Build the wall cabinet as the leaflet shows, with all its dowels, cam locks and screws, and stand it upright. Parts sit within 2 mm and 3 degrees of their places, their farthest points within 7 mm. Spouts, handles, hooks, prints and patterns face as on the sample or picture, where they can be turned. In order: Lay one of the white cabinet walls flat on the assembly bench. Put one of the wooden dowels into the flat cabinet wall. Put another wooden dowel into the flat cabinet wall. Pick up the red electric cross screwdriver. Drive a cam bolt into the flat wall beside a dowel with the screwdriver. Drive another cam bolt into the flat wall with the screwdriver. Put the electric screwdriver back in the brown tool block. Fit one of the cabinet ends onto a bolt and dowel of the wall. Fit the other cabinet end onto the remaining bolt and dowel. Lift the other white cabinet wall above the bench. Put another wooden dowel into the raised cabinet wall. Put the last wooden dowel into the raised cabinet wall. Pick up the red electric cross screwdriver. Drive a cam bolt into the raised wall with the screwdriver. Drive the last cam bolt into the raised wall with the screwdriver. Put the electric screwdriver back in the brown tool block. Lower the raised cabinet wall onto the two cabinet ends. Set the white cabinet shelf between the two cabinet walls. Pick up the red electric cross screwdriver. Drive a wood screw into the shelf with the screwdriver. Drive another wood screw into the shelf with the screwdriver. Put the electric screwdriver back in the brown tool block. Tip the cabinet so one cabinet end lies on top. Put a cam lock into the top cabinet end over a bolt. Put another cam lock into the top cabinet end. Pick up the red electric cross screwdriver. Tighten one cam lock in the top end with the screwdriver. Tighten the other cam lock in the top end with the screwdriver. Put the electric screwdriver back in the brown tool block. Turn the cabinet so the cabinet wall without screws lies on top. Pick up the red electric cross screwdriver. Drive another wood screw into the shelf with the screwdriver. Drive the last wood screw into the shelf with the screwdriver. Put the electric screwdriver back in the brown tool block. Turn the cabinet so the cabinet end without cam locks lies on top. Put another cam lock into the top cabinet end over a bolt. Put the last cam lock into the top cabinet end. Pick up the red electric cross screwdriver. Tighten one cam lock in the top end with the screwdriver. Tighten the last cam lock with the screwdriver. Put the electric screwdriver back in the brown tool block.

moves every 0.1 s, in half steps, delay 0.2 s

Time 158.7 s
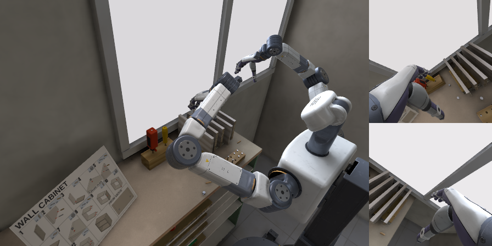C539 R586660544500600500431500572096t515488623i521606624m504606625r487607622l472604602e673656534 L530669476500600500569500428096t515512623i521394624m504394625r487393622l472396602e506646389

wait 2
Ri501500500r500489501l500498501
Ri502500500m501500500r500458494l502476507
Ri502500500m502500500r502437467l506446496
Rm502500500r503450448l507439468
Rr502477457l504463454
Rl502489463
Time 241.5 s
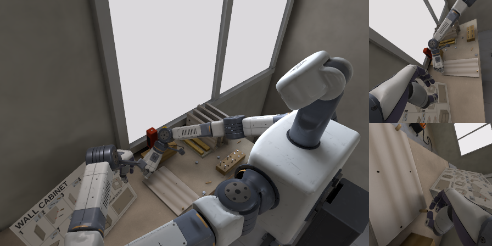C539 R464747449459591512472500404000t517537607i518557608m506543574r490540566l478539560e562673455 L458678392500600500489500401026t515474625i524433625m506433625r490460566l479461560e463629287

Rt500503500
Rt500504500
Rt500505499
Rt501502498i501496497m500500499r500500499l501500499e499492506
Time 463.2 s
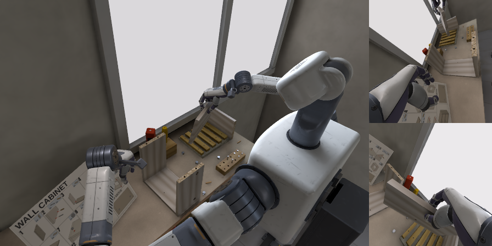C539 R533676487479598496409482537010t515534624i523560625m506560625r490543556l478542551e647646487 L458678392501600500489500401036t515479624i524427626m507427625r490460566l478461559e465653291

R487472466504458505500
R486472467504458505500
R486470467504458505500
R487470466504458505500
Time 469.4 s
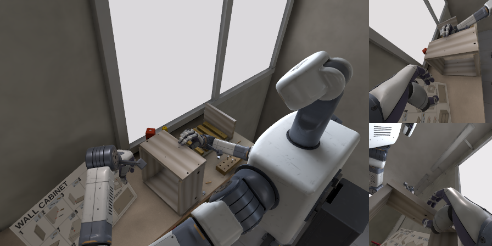C539 R507695446427499431501400500040t515520624i523575625m507575625r490541560l478540554e606706442 L458678392501600500489500401036t515479624i524427626m507427625r490460566l478461559e465653291

R526500522r500498504e504504492
Rl501499502 L499500498
Rr500500502l500500501
Rl500501501
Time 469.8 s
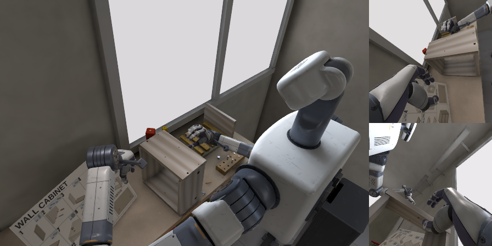C539 R514695453427499432501400500040t515519624i523574625m506574625r490539564l479538557e610706442 L458678392500600500489500401036t515479624i524427626m507427625r490460566l478461559e465653291

Rr500501501
Rt500499501i500502501m500499500
Rt500493502i499510502m500490495
Rt500482501i496520501m499478479
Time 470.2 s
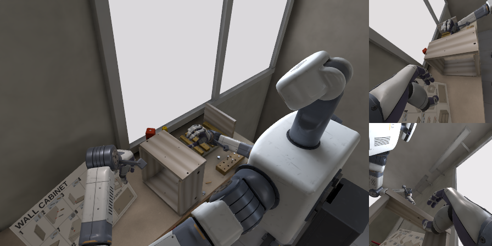C539 R514695453427499431501400500041t515519624i523575626m506574625r490540565l479539559e610706442 L458678392501600500489500401036t515479624i524427626m507427625r490460566l478461559e465653291

Rt500474499i493526498m500472461l500500501
Rt500476497i494521496m501481457r500500501
Ri495511497m501493473
Ri498504499
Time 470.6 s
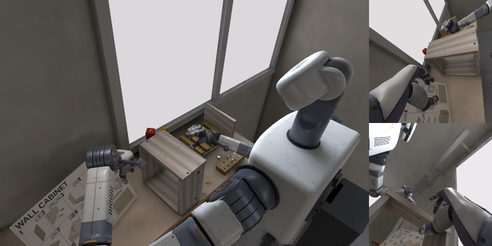C539 R514695453427499431501400500061t515497625i518599626m505547594r490540566l479539559e610706442 L458678392501600500489500401036t515479624i524427626m507427625r490460566l478461559e465653291

Rm500500496
Rm500500498
R513500513498502494500t500516501i500489501e512504495 L501502504496494495500
R538500533496508485500t500517500i500488501e538508489 L503506510491484486500
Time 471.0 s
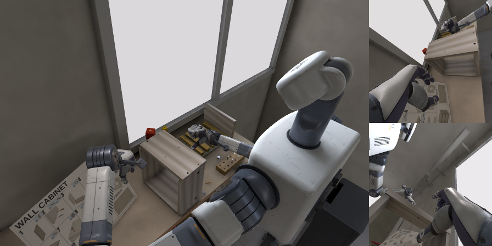C539 R514695453427499431501400500072t515488623i515604624m506544575r490540566l479539560e610706442 L458678392500600500489500401036t515479624i524427626m507427625r490460566l478461559e465653291

R566500557494512477500t500515497i500488499e570506494 L506508516486476477500
R584498573491516471500t500510492i500488489e595496504 L508508519484472474500
R593496581489516468500t501511484i501486482e605486514 L509508521484472474500
R596494581487518466500t501509486i501489485e597484507 L508510519484472474500
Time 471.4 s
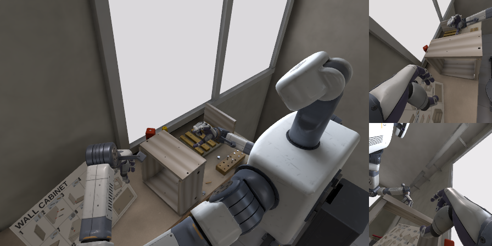C539 R522695460424506435490401504046t515506622i515590624m506544575r490540566l479539560e617707440 L459679393511599494500494400036t515479624i524427626m507427625r490460566l478461559e464655294

R595496580487518466500t501511491i501491493e587482501 L508510516484472474500
R591496578490518466500t501510497i501490499 L504512515484472474500
R591496578490518466500t501511499i501488500 L504512515484474474500
R592496582487518466500t501509499i501495499 L506512516484474474500
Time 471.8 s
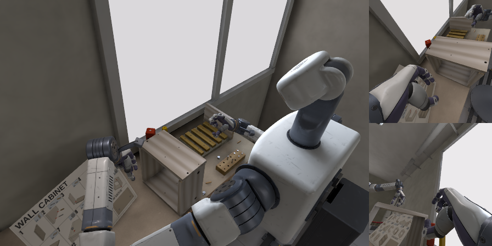C539 R541695477419519444468406514025t516519607i516574608m506544574r490540566l479539560e636705442 L462681397530594488517482403036t515479624i524427626m507427625r490460566l478461559e462659302

R592496582487518466500i501494500e583450525 L510510518484472474500
R592496582489518468500t500504500e580442527 L508510516484472474500
R592496579490516466500t499496500i500498500 L507512515485472473500
R592496579489518465500t500501498i501493497m500500498r500500498l500501498 L506512513487472475500
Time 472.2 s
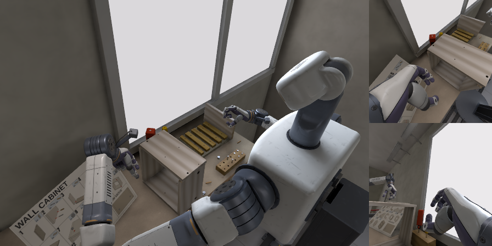C539 R559694493419534452450417526010t518529606i518565608m506544574r490540566l479539560e652697445 L463683400549586485530468410036t515479624i524427626m507427625r490460566l478461559e461661308

R589498579489518465500t500500499i500498499m500499500r499500500l501500500 L507512515485472476500
R589502579489518465500t501505499i501494498m500500499r500500498l501500499e553432529 L507512515484472474500
R581516573489518465500t500502501i499503501m500500501r500500501l500500501e544434528 L508512516484474474500
R571534563488518463500t500501501e535442523 L508512516485474473500
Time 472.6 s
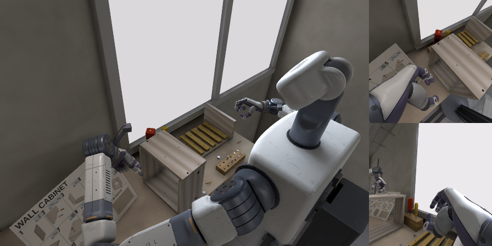C539 R577694509424549458436433538007t517530605i518560607m506543574r490540566l479539559e666684450 L466685403566574488539453421036t515479624i524427626m507427625r490460566l478461559e461663312

R554560549488518463500l500500501e521460516 L507512515484472474500
R538582536489518465500e512474511 L507512512484472474500
R524602522491518464500e505486509 L507514512484472474500
R512614514491518464500e498496507 L509514514485472473500
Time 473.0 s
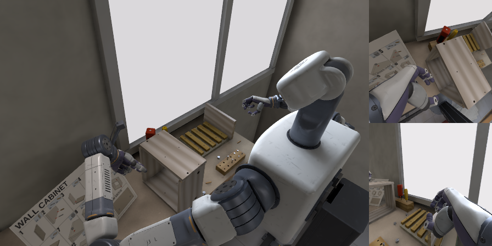C539 R591703521433563462428454551006t517531606i518563607m506543574r490540566l479539560e673673455 L468687406580560495543437435036t515479624i524427626m507427625r490460566l478461559e461666315

R508620509489518465500e491504508 L509514514485472473500
R506620508489518465500 L510512512484474474500
R506620508489518465500 L510512512484472474500
R504618507490518466500 L510512512484472474500
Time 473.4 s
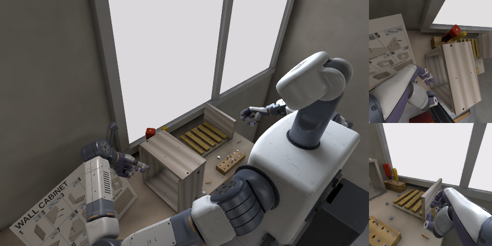C539 R594726524445575464426476563007t517531606i518563607m506543574r490540566l479539560e672672457 L470689409589544505541424450036t515479624i524427626m507427625r490460566l478461559e462668317

R504606507493516470500 L510512512485472473500
R502582506495512475500 L510514512485472473500
R501550504497508484500 L510514512485472473500
R500524500 L512512511484472474500
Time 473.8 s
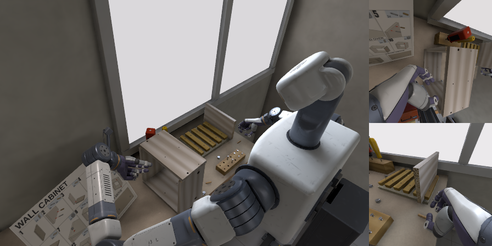C539 R595748525458583464431496572007t517531606i518563607m506543574r490540566l479539560e667676459 L472690412594529519534412466036t515479624i524427626m507427625r490460566l478461559e463671317

L512512511484474474500
L512512511484474474500
L513512513484472474500
L513512513484472474500
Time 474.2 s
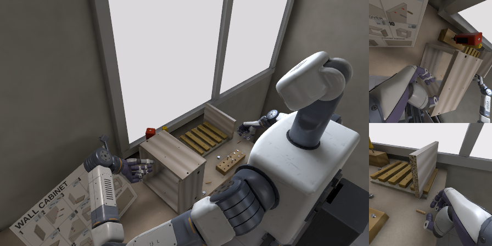C539 R595753525461585465432500574007t517531606i518563607m506543574r490540566l479539560e664678460 L474692415593515534523404481036t515479624i524427626m507427625r490460566l478461559e465673317

L513512513485472473500
L515512511485472473500
L512508508489478481500
L507504505494488490500
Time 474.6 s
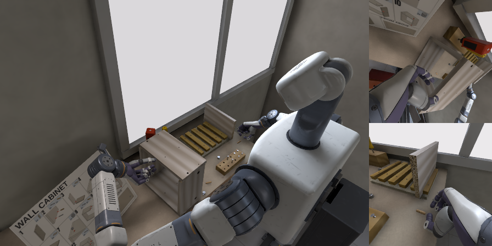C539 R595753525461585465432500574007t517531606i518563607m506543574r490540566l479539560e664678460 L477694418586503550507400495036t515479624i524427626m507427625r490460566l478461559e467676315

hold
hold
hold
R489510491500504500500 L520500515t500496500i500506500m500505500
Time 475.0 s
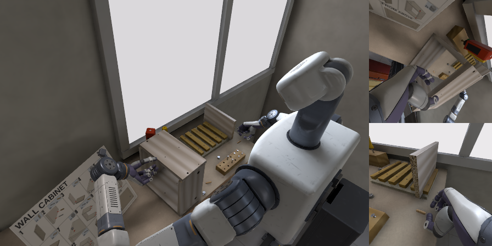C539 R595753525461585465432500574007t517531606i518563607m506543574r490540566l479539560e664678460 L478695419582500557500400499036t515479624i524427626m507427625r490460566l478461559e469678314

R481518480500508500500e505500493 L539500528
R478522477500508500500 L543500529t500496500i500506500m500505500
R486518486500506500500 L532498523t500497500m500503500
R492516491 L523500515t500499500i499502500m500501500
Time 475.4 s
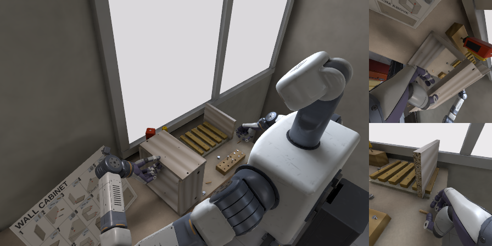C539 R593755523460585466435500576007t517531606i518563607m506543574r490540566l479539560e665678459 L482695423582500557500400499028t515475624i524433626m507432625r490460566l478461559e469679316

R496514495 L516500513t501490498i499505498m499505498r500500499l501500499
L508500506t500497499i500502499m500502499r500500501l501500500
R499504498 Lt501490498i500504499m500505499r500500498l500500499
Lt499504501i500497501m500498501r500500501l500500501
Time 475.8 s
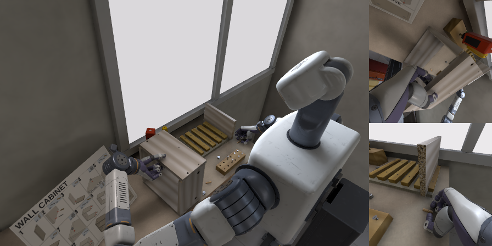C539 R591758521459585467436500577007t517531606i518563607m506543574r490540566l479539560e664679458 L487695426582500557500400499018t516470623i523437625m506436624r490460565l479461559e470680318

hold
Lt499505502
Rt500505500i500496500 Lt500502501
hold
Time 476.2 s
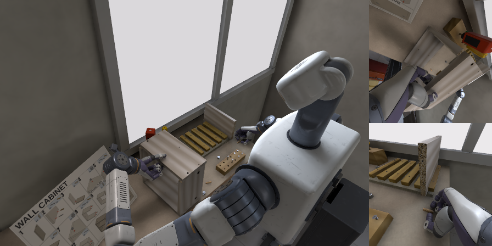C539 R591759521459585467436500577007t517531606i518563607m506543574r490540566l479539560e664680458 L487695426582500557500400499021t515472624i523435625m506435625r490460566l479461559e470680318

Ri500495500
Ri500495500
Rt500501500i500495500
Rt500501500i500495500
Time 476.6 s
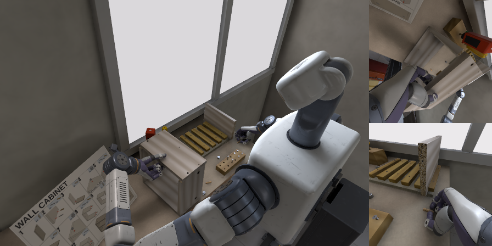C539 R591759521459585467436500577000t517536606i518558608m506543574r490540566l479539560e664680458 L487695426582500557500400499023t515473625i523435625m506435625r490460566l479461560e470680318

Rt500496500i501495500
Rt500499499i500499499
Rt500502498i500499498m500500498r500500497l500500498
Rt500502499m500500497
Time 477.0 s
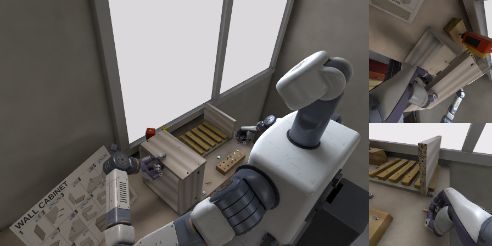C539 R591758521459585467436500577000t517535606i519553608m506543574r490540566l479539560e664680458 L487695426582500557500400499023t515473625i523435625m506435625r490460566l479461560e470680318

Rt500502500i500498499m500500497r500500497l501500497
Rm500500497r500500497l501501498
Rm500500497r500501498
Rr500501498l500501498
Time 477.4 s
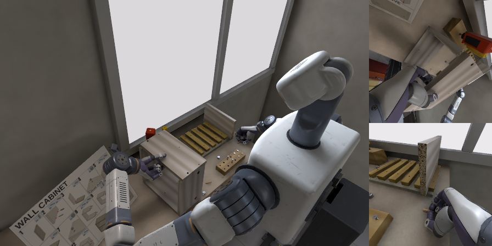C539 R591759521459585467436500577000t517536606i519554607m506543571r490540563l479539557e664680458 L487695426582500557500400499023t515473625i523435625m506435625r490460566l479461560e470680318

Rt500502499
hold
R500494500 Lt500493499i500505500m500504500
R500480500
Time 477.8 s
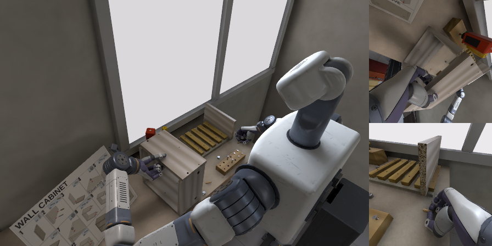C539 R591758521459585467436500577000t517536606i519554608m506543569r490541561l479540555e664680458 L487695426582500557500400499023t515473625i523435625m506435625r490460566l479461560e470680318

R500458500503498500500t500503499i500497499m500500499r500501499 Lt500494500i500505500m500504500
R499436498507494502500l500500499 Lt500501500i500505500m500504500
R496416495515486506500m500501498 Li501500500m500504500
R495400491522478510500i501496498 Lm500502500
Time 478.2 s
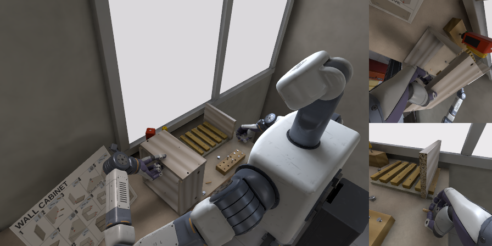C539 R591753521459585467436499577000t517536606i519554608m506544568r490541560l479540555e666677459 L487695426582500557500400499014t515468625i523439626m506439625r490460566l479461560e470680318

R494392490527474511500r500500499 Lt501489497i499506498m500503498r500500499l500500499
R495388488529472513500t501504498m500500499l500501499e539458488 Lt502478493i498511496m500508496r500500497l500500497
R495388488529472513500t501505498i501496497m500500498r499501498e535460489 Lt503472490i497514495m499512494
R494388490530472514500i501495497r499501498l500501498e528470487 Lr500500497l501500497
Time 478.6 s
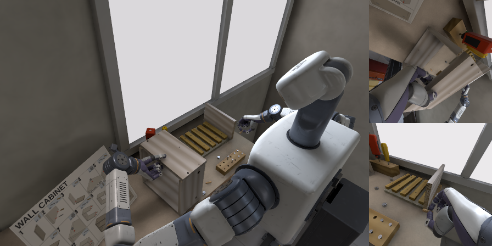C539 R590734520459587475426484565000t517536606i519554608m506544566r490542559l478540554e674668458 L487695426582500557500400499012t515468624i524441625m506440625r490460566l479461559e470680318

R494390490530472514500m500500498r500501498e523478486 Li497514495r500500497l501499498
R494390490529472513500e518486485 Lt503475490r500500497l501499498
R494390487530472511500m500501498r500500499l500500499e513492487 Lr500500497l500500498
R494392487530472511500e508498491
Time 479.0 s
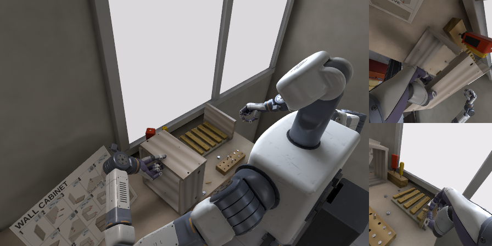C539 R589712518455588485418465545000t518536606i519554608m506544564r490543557l478541552e681661455 L487695426582500557500400499010t515466624i523441625m505440625r490460562l479460555e470680318

R490400482529470513500e504504492 Lr500499497l500500498
R484410474529470513500e499508496
R474426462529472513500e498512494
R463446450529472513500e496518493 Lr499499498l500499498
